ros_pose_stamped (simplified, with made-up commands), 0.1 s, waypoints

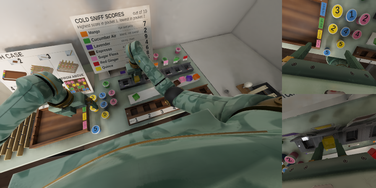R 515 -110 57, -1 0 -100, 1 -100 0, 37. L 342 201 142, 0 0 -100, 0 -100 0, 110. Base. Camera 128 -19 573, 44 -14 -89, -30 -95 0
right_pose: {position: {x: 0.5152, y: -0.1096, z: 0.0573}, orientation: {x: -1.000, y: -0.007, z: 0.003, w: 0.002}}
right_gripper: {position: 0.0372}
left_pose: {position: {x: 0.3417, y: 0.2007, z: 0.1420}, orientation: {x: 1.000, y: 0.000, z: 0.001, w: 0.002}}
left_gripper: {position: 0.1100}
base: {forward: 0.0000, left: 0.0000, turn_left: 0.000}

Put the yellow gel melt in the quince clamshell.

right_pose: {position: {x: 0.5146, y: -0.1095, z: 0.0543}, orientation: {x: -1.000, y: -0.007, z: 0.002, w: 0.001}}
right_gripper: {position: 0.0472}
left_pose: {position: {x: 0.3415, y: 0.1999, z: 0.1420}, orientation: {x: 1.000, y: 0.000, z: 0.000, w: 0.000}}
base: {forward: 0.0002, left: 0.0004, turn_left: -0.001}
